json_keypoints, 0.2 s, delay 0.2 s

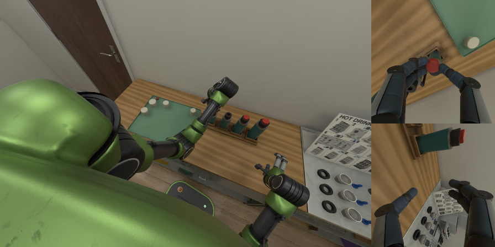R 462 -257 192, 89 -8 -46, 46 -5 89, 62, tips 0 -40 146, 12 39 147, -12 39 147. L 596 148 208, -2 -3 -100, 55 84 -3, 20, tips 0 19 145, 12 -18 147, -12 -18 146. Base. Head 31 58. Camera 93 35 820, 46 27 -84, 51 -86 0
{"right": {"points": [355.7, -247.3, 246.7, 443.3, -255.5, 155.3, 480.6, -259.2, 228.2], "thumb": [0.0, -40.3, 145.5], "index": [11.5, 38.9, 146.7], "middle": [-11.5, 38.6, 146.6]}, "left": {"points": [598.3, 151.0, 328.1, 607.4, 164.5, 207.6, 585.5, 130.9, 208.8], "thumb": [0.0, 19.1, 144.9], "index": [11.5, -17.8, 146.9], "middle": [-11.5, -18.5, 146.3]}, "base": [0.0, 0.0, 0.000], "head": [0.533, 1.005]}

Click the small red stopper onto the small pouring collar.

{"right": {"points": [355.6, -247.6, 246.7, 443.1, -255.7, 155.1, 480.6, -259.4, 228.5], "thumb": [0.0, -39.9, 146.0], "index": [11.5, 39.9, 146.7], "middle": [-11.5, 39.0, 146.6]}, "left": {"points": [642.9, 50.6, 345.1, 647.9, 57.9, 224.8, 634.1, 36.8, 225.6], "thumb": [0.0, 10.1, 141.9], "index": [11.5, -9.0, 144.1], "middle": [-11.5, -11.2, 144.0]}, "head": [0.531, 1.005]}
